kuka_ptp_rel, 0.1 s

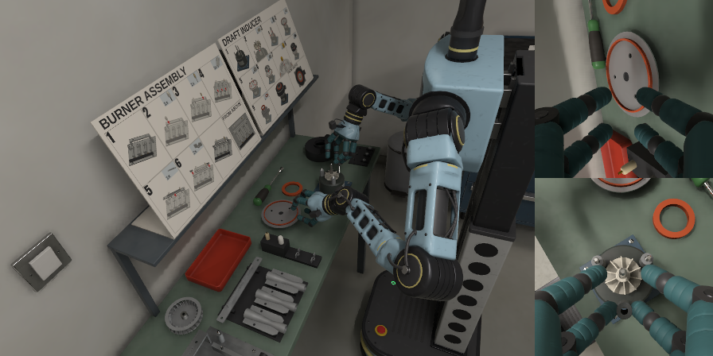R joints 5 24 -33 132 31 -90 81, 372 -46 134, 27 42 -87, 84 -54 0, 28, tips 19 -22 131, 19 22 131, -19 14 132, -19 -13 131. L joints -22 56 -27 133 -13 -41 57, 410 188 93, 79 -23 -57, -55 15 -82, 20, tips 19 18 131, 19 -18 131, -19 -18 131, -19 18 131. Torso joints 782. Base. Camera 49 920 876, 42 -66 -62, -89 -44 -13

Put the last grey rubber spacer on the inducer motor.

R: PTP_REL {A1 -0.21, A2 0.08, A3 -0.07, A4 -0.20, A5 -0.13, A6 0.39, A7 -0.13}
R: GRIP(27.8)
L: GRIP(19.8)
